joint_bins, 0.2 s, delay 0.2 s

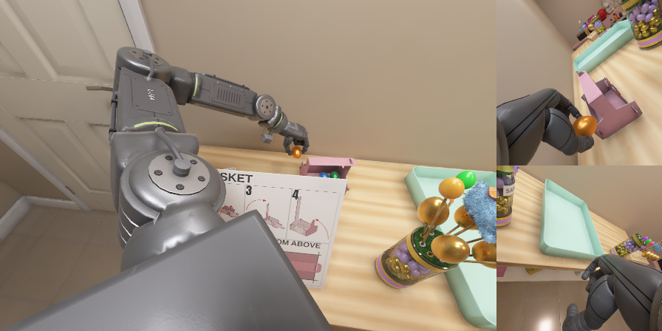R joints 91 67 -108 114 62 -49 43, 497 -260 151, -10 -3 -99, 96 27 -10, 28, tips 13 11 91, 13 68 92, 5 36 62, -9 33 56, -18 33 50. L joints 66 90 -94 99 124 -21 -46, 458 431 116, 14 -11 -98, -89 42 -17, 16, tips 13 -18 104, 13 -58 105, 6 -37 54, -9 -35 49, -18 -34 44. Torso joints 727. Base. Head 62 50. Camera 89 69 633, 30 57 -77, 88 -47 0

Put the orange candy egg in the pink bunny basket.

128 128 128 129 128 128 128 90 128 128 128 128 128 128 128 128 128 128 128 128 128 128 128 128 126 129 127 125 128 131 4 128 128 128 128 128 128 128 128 128 128 128 128 128 128 128 128 128 128 128 128 128
